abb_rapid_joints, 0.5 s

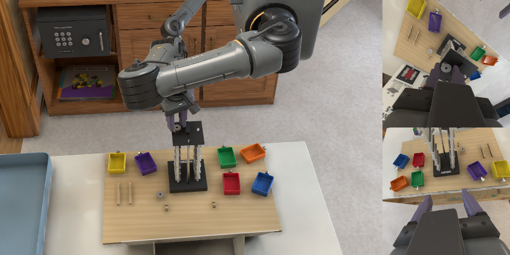R joints 1 54 -47 108 -46 -4 11, 244 -131 156, -5 71 -71, 100 7 0, 74. L joints 85 17 -115 125 -70 -19 129, 273 71 277, 0 0 -100, -92 -39 0, 32. Torso joints 677. Base. Camera 352 1223 1449, -8 -69 -72, -100 9 1
T_ROB_R: MoveAbsJ [1.4,53.7,-47.5,108.2,-45.6,-4.0,10.8], vmax, fine, tool0;
T_ROB_R: g_MoveTo 74.0;
T_ROB_L: MoveAbsJ [85.4,17.4,-115.0,125.3,-70.4,-18.6,128.7], vmax, fine, tool0;
T_ROB_L: g_MoveTo 31.7;
Set_torso [677.2];
Set_base [0.0,0.0,0.0];

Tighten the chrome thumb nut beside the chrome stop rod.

T_ROB_R: MoveAbsJ [1.4,53.8,-47.5,108.3,-45.6,-4.1,10.9], vmax, fine, tool0;
T_ROB_L: MoveAbsJ [81.8,18.1,-113.8,123.7,-71.8,-20.8,154.9], vmax, fine, tool0;
Set_base [-0.1,0.1,0.0];
